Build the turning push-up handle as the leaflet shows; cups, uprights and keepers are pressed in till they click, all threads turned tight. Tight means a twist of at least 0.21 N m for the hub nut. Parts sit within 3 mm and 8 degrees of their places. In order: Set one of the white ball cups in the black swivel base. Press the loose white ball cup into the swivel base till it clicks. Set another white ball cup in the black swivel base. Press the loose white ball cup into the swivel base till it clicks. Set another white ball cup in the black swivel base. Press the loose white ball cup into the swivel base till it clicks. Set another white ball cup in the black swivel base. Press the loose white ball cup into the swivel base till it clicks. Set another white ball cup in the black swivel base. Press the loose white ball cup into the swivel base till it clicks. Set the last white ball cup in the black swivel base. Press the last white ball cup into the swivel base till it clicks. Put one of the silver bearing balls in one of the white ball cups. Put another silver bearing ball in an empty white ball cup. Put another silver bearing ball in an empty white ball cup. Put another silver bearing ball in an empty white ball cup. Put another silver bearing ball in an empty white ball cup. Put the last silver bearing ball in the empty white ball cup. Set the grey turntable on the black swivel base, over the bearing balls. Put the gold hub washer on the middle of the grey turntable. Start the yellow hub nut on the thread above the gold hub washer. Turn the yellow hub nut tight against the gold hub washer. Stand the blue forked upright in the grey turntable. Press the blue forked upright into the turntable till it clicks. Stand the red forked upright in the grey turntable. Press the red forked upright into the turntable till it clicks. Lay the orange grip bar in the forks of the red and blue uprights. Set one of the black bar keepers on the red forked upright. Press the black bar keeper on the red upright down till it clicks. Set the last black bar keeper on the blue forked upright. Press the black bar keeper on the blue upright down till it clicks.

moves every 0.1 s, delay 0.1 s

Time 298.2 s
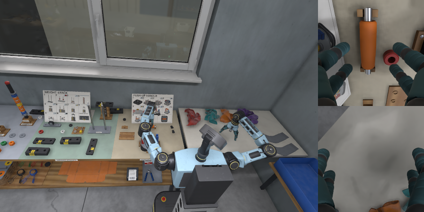C540 R675758489500600499420501559112t519434631i519566631m481566631r481434631e710725425 L505792540500600499507499400059t519538631i519463631m481463631r481537631e496735464

L499510501
hold
hold
hold
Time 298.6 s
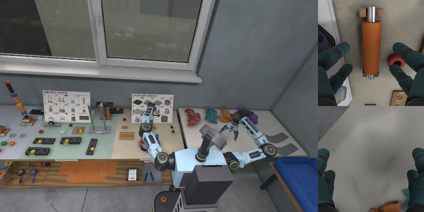C540 R675758489500600499420501559112t519434631i519566631m481566631r481434631e710725425 L505795540500600500507500400059t519538631i519463631m481463631r481537631e496736464

hold
L499507498t500495500i500505500m500505500r500495500
L499515497
L499520497t500495500i500505500m500505500r500495500
L499521498t500495500i500505500m500505500r500495500
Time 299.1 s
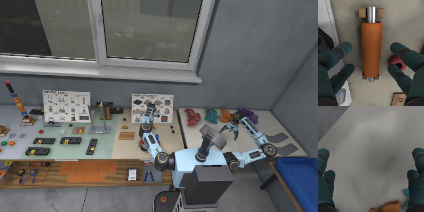C540 R675758489500600499420500559112t519434631i519566631m481566631r481434631e710725425 L505797540500600500507500400051t519534631i519466631m481467631r481534631e496737464

L499517498t500495500i500505500m500505500r500495500
L500512498t500495500i500505500m500505500r500495500
L500507498t500495500i500505500m500506500r500495500
Lt500495500i500505500m500506500r500495500
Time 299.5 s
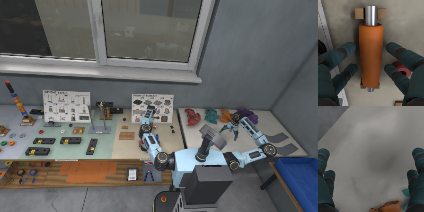C540 R675758489500600499420501559112t519434631i519566631m481566631r481434631e710725425 L505803540500600500507500400038t519527631i519472631m481473631r481528631e496739464

Lt500495500i500505500m500506500r500495500
Lt500495500i500505500m500506500r500495500
Lt500495500i500505500m500506500r500495500
Lt500499500i500502500m500501500r500495500
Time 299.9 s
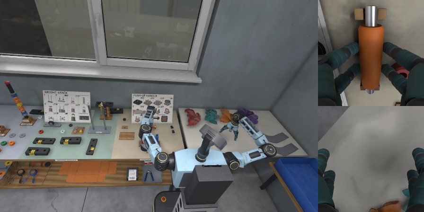C540 R675758489500600499420501559112t519434631i519566631m481566631r481434631e710725425 L505803540500600500507500400029t519522631i519477631m481477632r481523631e496740464

Lt500496498i500506498m500508497r500494498
Lt500489496i500516494m500518493r500485494
L500497499t500483494i500525490m500527489r500476490
L500493499t500482493i500526489m500528488r500475489
L500487499
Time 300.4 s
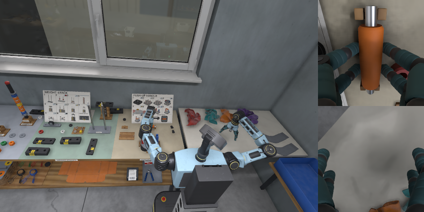C540 R675758489500600499420501559112t519434631i519566631m481566631r481434631e710725425 L505803540500600500507500400026t519521631i519478631m481478631r481521631e496740464

L500484498
L500487498t500484494
L500492498
hold
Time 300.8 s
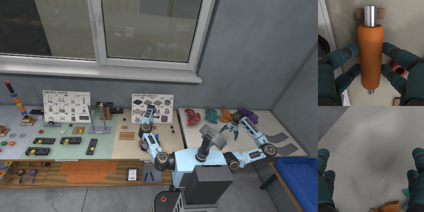C540 R675758489500600499420501559112t519434631i519566631m481566631r481434631e710725425 L505799540500600500507500400025t519520630i519478631m481479631r481521631e495738464

hold
hold
L500491495
L500483489
